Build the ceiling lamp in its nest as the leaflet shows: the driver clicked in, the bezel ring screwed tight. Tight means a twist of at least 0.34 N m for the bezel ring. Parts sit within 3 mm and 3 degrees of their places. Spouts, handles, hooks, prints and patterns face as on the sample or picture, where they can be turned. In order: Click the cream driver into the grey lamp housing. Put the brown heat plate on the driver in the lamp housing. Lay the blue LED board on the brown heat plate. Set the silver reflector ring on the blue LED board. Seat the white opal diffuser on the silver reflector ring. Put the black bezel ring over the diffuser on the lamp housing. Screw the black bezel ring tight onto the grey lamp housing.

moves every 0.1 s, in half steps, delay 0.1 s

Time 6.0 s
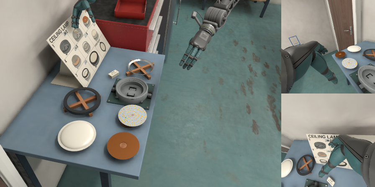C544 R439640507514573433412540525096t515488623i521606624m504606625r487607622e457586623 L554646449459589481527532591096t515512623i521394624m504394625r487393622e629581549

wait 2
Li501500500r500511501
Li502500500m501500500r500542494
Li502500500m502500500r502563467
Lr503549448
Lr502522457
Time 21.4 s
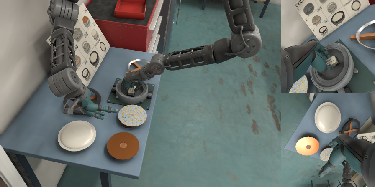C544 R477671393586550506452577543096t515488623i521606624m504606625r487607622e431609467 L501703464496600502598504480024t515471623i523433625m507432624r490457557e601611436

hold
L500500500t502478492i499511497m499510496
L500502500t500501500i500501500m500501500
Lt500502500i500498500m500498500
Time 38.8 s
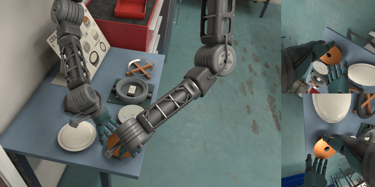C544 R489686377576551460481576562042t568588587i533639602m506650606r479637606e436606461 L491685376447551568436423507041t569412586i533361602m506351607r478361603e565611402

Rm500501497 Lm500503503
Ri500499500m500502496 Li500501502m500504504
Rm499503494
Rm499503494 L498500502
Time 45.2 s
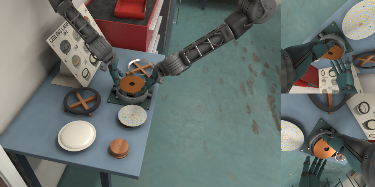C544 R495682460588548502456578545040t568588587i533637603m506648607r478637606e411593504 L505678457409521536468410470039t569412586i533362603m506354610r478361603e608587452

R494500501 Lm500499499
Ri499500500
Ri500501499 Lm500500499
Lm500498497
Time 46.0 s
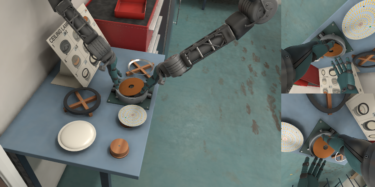C544 R495682460588548502456578545040t568588587i533638603m506648608r478637606e410593504 L505678457409520536468410470041t569412586i533362603m506352608r478361603e608587452

R494500501 L496500501499500496500m500499497
L491502502498500487500m500500501
R498500502500500502500m500501499 L489504502496500479500m500501503
L487506502494500477500
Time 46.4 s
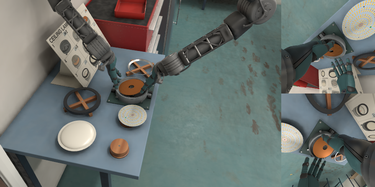C544 R494682460587548501456578545040t568588587i533638603m506648609r478637606e410592504 L504679457411529536460413472041t569412586i533362602m506351606r478361603e606588453

R500502500502500502500m500501498 L487508502495500475500
L487508502497500475500i501501500m500501501e477514506
R501490496499500504500 L492496499496500477500
R499468494m500502498 L501474494495500483500
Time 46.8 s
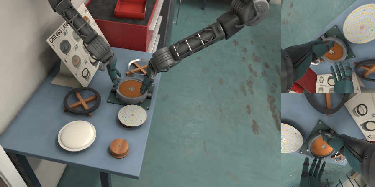C544 R494681460587550502455577545040t568588587i533638603m506648608r478637606e410592504 L502680457418546535445421475040t569412586i534363603m506352608r478361603e602590455

R509456475496498501500m500501500e489492484 L517462475494498489500i500499500
R527460442492494500500m500500501e508500457 L537464444491496496500
R545464413487490502500e530508438 L548468417486494501500
R553466404484490501500e539508432 L554468408485494503500
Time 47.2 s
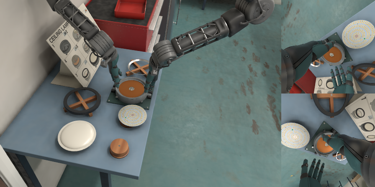C544 R499673448586551502452579538041t568588587i533638603m506649608r478637606e412592496 L509673446419552528442421479041t569412586i534362603m506352608r478361603e609586452

R548468407484490501500e542506430 L552468410485494505500
R548470405484490501500e544502431 L550470410485494505500
R548468405484490501500e547498432 L550470410485494503500
R548468405486490501500e549494432 L550470410485494503500
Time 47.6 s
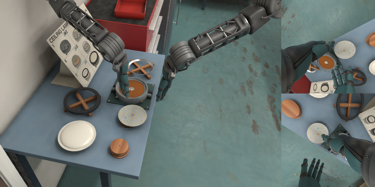C544 R510666428585552503449582525041t568588587i533638603m506648608r478637606e421593481 L519666426417552519445418485041t569412586i534362603m506352608r478361603e619577444

R548470405486492499500e551490432 L552470410485494503500
R548468407484492499500e553484435 L552470410484494501500
R546468409484490501500e554480439 L549470412484492501500
R545472413484490501500e556478441 L546472415486492501500
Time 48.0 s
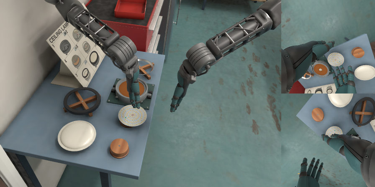C544 R520659407585552503448584511041t568588587i533638603m506648608r478637606e433589467 L530659406415553509447416493041t569412586i534362603m506352608r478361603e626567437

R541476424488492500500 L542476427487494502500
R529480442490494498500 L531482445490496500500
R516488466 L518490467494498501500
R507496487 L507496487
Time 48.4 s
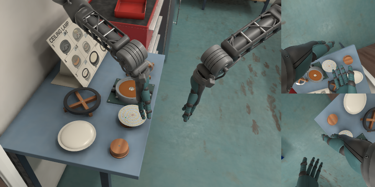C544 R526655394585552503448585503041t568588587i533638603m506648608r478637606e441585459 L537655393415552502448415498041t569412586i534362603m506352608r478361603e629560433

hold
hold
L500500500
R500500500 B497499501
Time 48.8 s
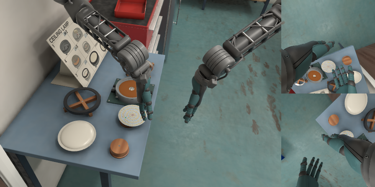C544 R527655394585552503448585503041t568588587i533638603m506648608r478637606e442585458 L537655393415552502448415498041t569412586i534362603m506352608r478361603e629560433

B489496505
B476491510
B463487515
B453484519
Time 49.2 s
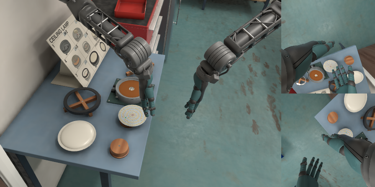C544 R531655404585552505448585501041t568588587i533638603m506648608r478637606e445585466 L542655403415552500448415496041t569412586i534362603m506352608r478361603e633560446

B447482522
B443482523
B442483523
B445485522
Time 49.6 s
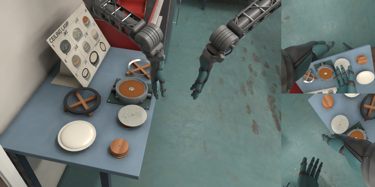C544 R542655431585552511448585498041t568588587i533638603m506648608r478637606e451585487 L553655430415552494448415493041t569412586i534362603m506352608r478361603e640560480

B451487520
B461490516
B473494511
B487498506
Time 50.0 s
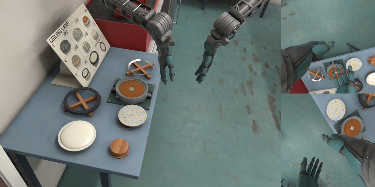C544 R550655450584552515448585495041t568588587i533638603m506648608r478637606e457585502 L561655451415552490449415490041t569412586i534362603m506352608r478361603e646560504

hold
hold
hold
hold
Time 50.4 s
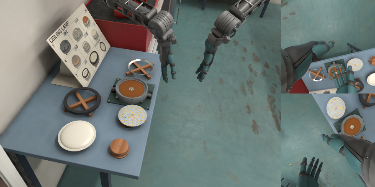C544 R550655450584552515448585495041t568588587i533638603m506648608r478637606e457585502 L561655451415552489449415490041t569412586i534362603m506352608r478361603e646560505

hold
hold
R500504500 L500506500
R500518500e500518500 L500518500e500518500
R500534500e500536500 L500534500e500534500
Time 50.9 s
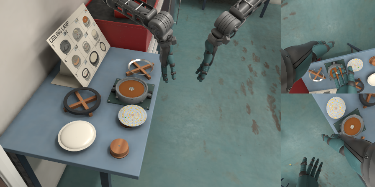C544 R550657450584552516448585495041t568588587i533638603m506648608r478637606e457587502 L561657451415552489449415490041t569412586i534362603m506352608r478361603e646562505

R500548502e502544500 L500546500e500546500
R500550500e504542501 L500550500e498548502
R500546500e502542500 L500546500e498546502
R500542500e502542500 L500542500e500542500
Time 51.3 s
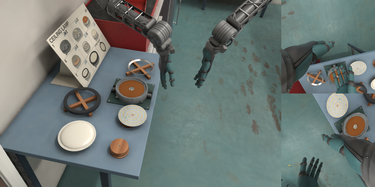C544 R550667451584552516448585495041t568588587i533638603m506648608r478637606e458596502 L561667451415552489449415490041t569412586i534362603m506352608r478361603e645572505

R500540500e500542500 L500540500e500540500
R500536500e498540500 L500536500e502538500
R500526500e494538497 L500526500e504530499
hold
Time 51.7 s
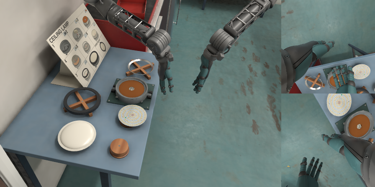C544 R550675451584552516448585495041t568588587i533638603m506648608r478637606e457605502 L561675451415552489449415490041t569412586i534362603m506352608r478361603e646580505

hold
L500500500
hold
hold
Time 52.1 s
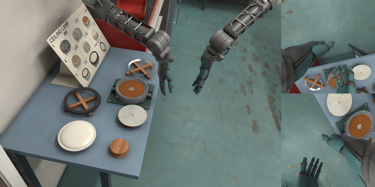C544 R550675451584552516448585495041t568588587i533638603m506648608r478637606e457605502 L561675451415552489449415490041t569412586i534362603m506352608r478361603e646580505

R484502489496500499500 L483500491496500499500
R463502479492500499500e467494494 L463498479492502499500
R435502465488500498500e448492494 L437496466488504500500
R421502457484500497500e440494503 L425496457486504499500
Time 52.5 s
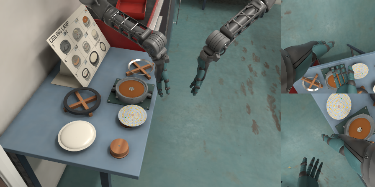C544 R543675446584552513449585490041t568588587i533638603m506648608r478637606e451604501 L554674447415552488448415495041t569412586i534362603m506352608r478361603e642587505

R411500453482500497500e437494509 L415496454484504499500
R409500452482500497500e439494511 L411496453482504499500
R407500452483500495500e441494513 L409498452482504499500
R409498452483500495500 L411498453482502499500
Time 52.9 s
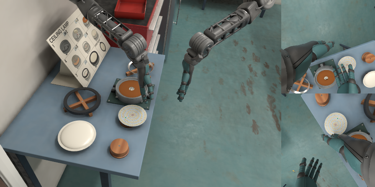C544 R523675436586551506451585479041t568588587i533638603m506648608r478637606e437603504 L535674437415551484448415508041t569412586i534362603m506352608r478361603e629602502

R407498454482500497500 L411498453482502499500
R409498454482500497500 L411498453482504499500
R413500455484500497500 L415498454482504499500
R420502459486500497500 L422500459484504499500e434532473
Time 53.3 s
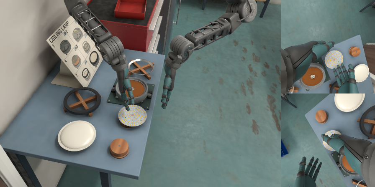C544 R503674425587549499453582468041t568588587i533638603m506648608r478637606e428601507 L516673426415549480447418521041t569412586i534362603m506352608r478361603e612614497

R444512471488500498500 L446508472488502500500
R470520484 L472518485
R491516496 L491516496498500500500
hold
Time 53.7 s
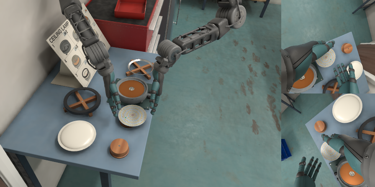C544 R495677421588548497454581463041t568588587i533638603m506648608r478637606e426601508 L507676422415548478447419526041t569412586i534362603m506352608r478361603e604617495

hold
hold
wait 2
R500500498
R500498498498500500500e512516512
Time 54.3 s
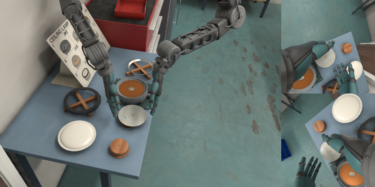C544 R495677421587548497454581463041t568588587i533638603m506648608r478637606e426601508 L507676422415548478447419526041t569412586i534362603m506352608r478361603e604617495

Re522530524
Re528534526
R498500498e530530524
Re534528523
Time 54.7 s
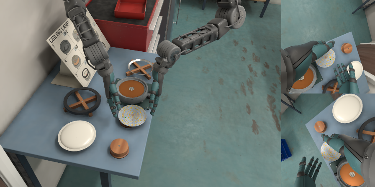C544 R495677421588548497454581463041t568588587i533638603m506648608r478637606e430606512 L508676422415548478447419526041t569412586i534362603m506352608r478361603e604617495

Re537526521
Re529518518
R498500500
R498500500500502500500
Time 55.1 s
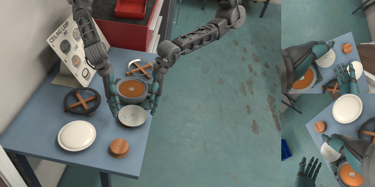C544 R495677421588548497454581463041t568588587i533638603m506648608r478637606e437611516 L508676422415548478447419526041t569412586i534362603m506352608r478361603e604617495

hold
hold
hold
R500516498 L500518498
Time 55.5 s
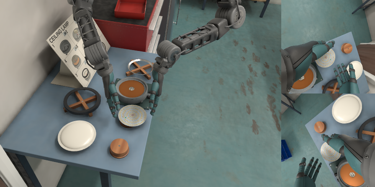C544 R495677421588548496454581463041t568588587i533638603m506648608r478637606e437612517 L507676422415548478447419526041t569412586i534362603m506352608r478361603e604617495

R500532498 L500538498
R502540500 L498546500
R506540501 L494544501
R514532501 L486534499
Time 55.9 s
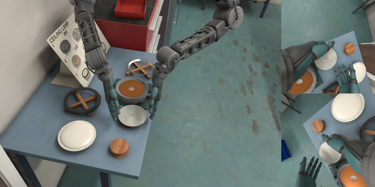C544 R495685421588548496454581463041t568588587i533638603m506648608r478637606e441612515 L507685422415548478448419526041t569412586i534362603m506352608r478361603e601618495

R518522501 L482524499e481506490
R514512501 L482514499
R508508501 L484506497
R506502501 L486502499
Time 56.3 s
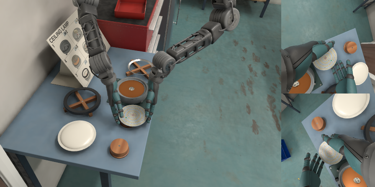C544 R498688421588548496454581463041t568588587i533638603m506648608r478638606e444612514 L503688421415548478447419526041t569412586i534362603m506352608r478361603e597619494

R506498501 L488498500
R504486501r500503496 L490484498
R502470500 L494468499r500501501
R502448500r500501497 L498448500r500502502
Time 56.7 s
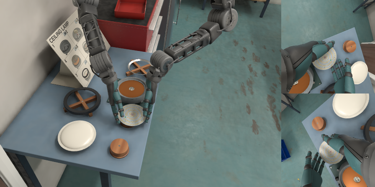C544 R498685421587549496453580463041t568588587i533638603m506648608r478640603e443612515 L502685421415549478447419526041t569412586i534362603m506351607r478359602e597620494

R503436505500502498500r500501497 L499436506500502502500
R501442529500512498500r500501496 L497442526500512502500m499502502r500502502
R498460557500524498500r500502495 L497458550500524500500e542484494
R498480577500532498500e469526592 L497480569500532500500m500502502r500501502
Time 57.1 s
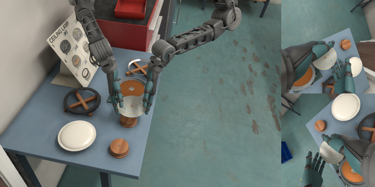C544 R498674427587549488450580468041t568588587i533638603m506649607r478641600e436615524 L501674427414549485449420531041t569412586i534362603m505352608r478361603e603618494

R499492581500536498500r500500501e480524598 L498494573500536502500
R497498581500536498500m500499501r500498504e491520600 L496498575502538502500m501500500
R497500581498536498500m500498501r500497505e502516600 L496500575500538500500m500499499
R499500581498538498500r500496504e509512601 L495500572500536500500
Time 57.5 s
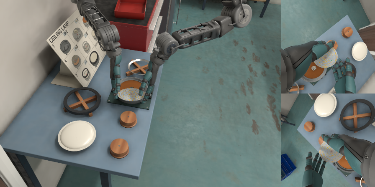C544 R498673444581549466444581482040t568588587i533638603m506648608r478642600e434619546 L501673444413549509460420544040t569412586i534362603m506353608r478360603e611614492

R499500581500538498500r501496504 L494500574500536502500r501502501
R499500579500536498500m500501500r501496504 L497500573500536502500
R500502573498534498500r501496504 L495502568502534500500
R500514553498526500500r500496504 L495514550502526500500
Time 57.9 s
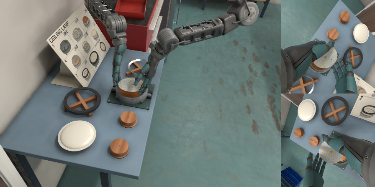C544 R497673459570548448441581495041t568588587i533638603m506649608r478640602e437620562 L501673458418549529471420552041t569412586i534362603m506351607r478361603e615611492

R501522529500516500500m500499500 L495522528500516502500
R502518509 L498516510m500501501
Rr501496504
hold
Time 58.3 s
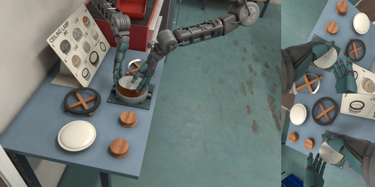C544 R497677465565549441441580501040t568588587i533638603m506648608r478640603e442620572 L500676464421548537476420555041t569412586i534362603m506351607r478361603e615611491

Rr501496504 Lm500502502
R502500498 L500500500504500503500
R502504500498502498500 L505502495508502510500
R502508502499504496500 L515502486514504521500
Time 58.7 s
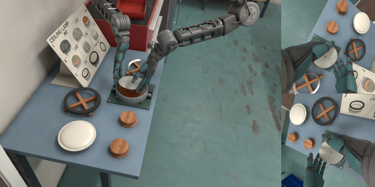C544 R497677465564548441441581502040t568588587i533638603m506648608r478639604e442620572 L501676464420545539479417553041t569412586i534362603m506352607r478361603e616610490

R501510504497504495500e499498506 L522502482519506528500m500502502r500501501
R499510506496506497500e499498508 L522500478519506528500
R497510507498506498500e502498511 L518500479518504524500
R498508510r500500501 L517502485515502519500m500500499
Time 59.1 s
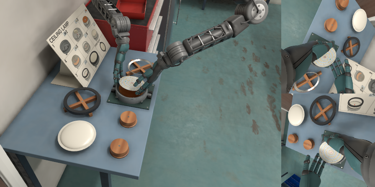C544 R497679466563546437443582503040t568588587i533638603m506648608r479636606e442619574 L505676460415523547498409541040t569412586i534362603m506353609r478361604e621605483

R495504507r500502498 L510502492508502512500m500499499r500499500
R491502506r500502497
hold
hold
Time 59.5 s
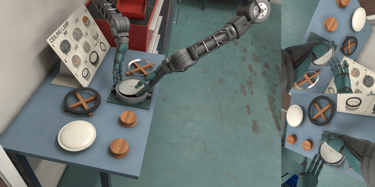C544 R496679467563546437443582503040t568588587i533638603m506648608r478638604e441619575 L506676459414517548503408538041t569412586i534362603m506352608r478360603e621605483

Lr500501500
Rr500501500
hold
hold
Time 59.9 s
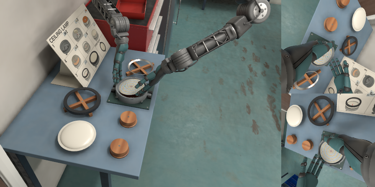C544 R496679467563546437443582503040t568588587i533638603m506648608r478640603e441619575 L506676459414517548503408538041t569412586i534362603m506352608r478361603e621605483

R500500502 L500500502
R499502504 L499500504
R501504504 L497500507495500493500
R504504503 L492502509490500486500
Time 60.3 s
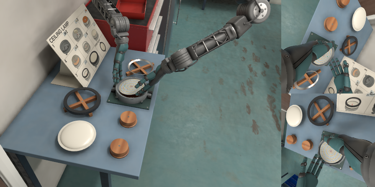C544 R496679468563546437443582503040t568588587i533638603m506648608r478640603e441619576 L506676459414518548502408538041t569412586i534362603m506352608r478361603e621605483

R504502503502502502500 L490502508487500483500
R504502503 L490504508487500483500
L492506509487500481500
L490506508487500481500
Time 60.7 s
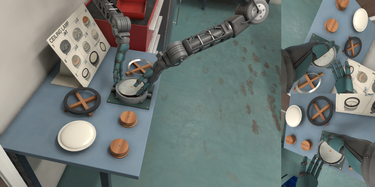C544 R496680468562547437442581504040t568588587i533638603m507648608r479639604e443619576 L504677462418535546489413548041t569412586i534362603m506352608r478361603e619606484

R502498500502500500500m498501500 L493502507487500483500
R502496500 L497500504487500483500
R500496500
R498498500500500502500m500499500
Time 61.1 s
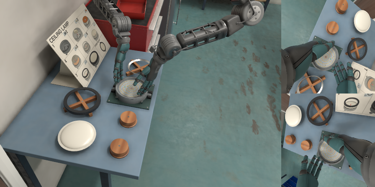C544 R497679468562548437442581505041t568588587i533638603m505649608r478640603e443619576 L503678462423548542480419555040t569412586i534362603m506352608r478361603e617609486

R500498500m501499500 L500502500500500500500
hold
hold
hold
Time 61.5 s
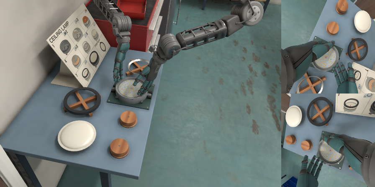C544 R496679468561548437441581504040t568588587i533638603m506648608r478640603e443619576 L503678462423548542480419555040t569412586i534362603m506352608r478361603e617609486

hold
R498500498
hold
hold
hold
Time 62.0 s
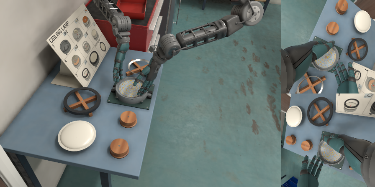C544 R496679468561548437441581504040t568588587i533638603m506648608r478640603e443619576 L503678462423548542480419555040t569412586i534362603m506352608r478361603e617609486

R507500495507500495500 L491498502505500493500
R512500490514502490500 L483498505512498488500e475510483
R513502486519504487500 L478502506517498487500
R516508489519504487500 L482508507517500487500
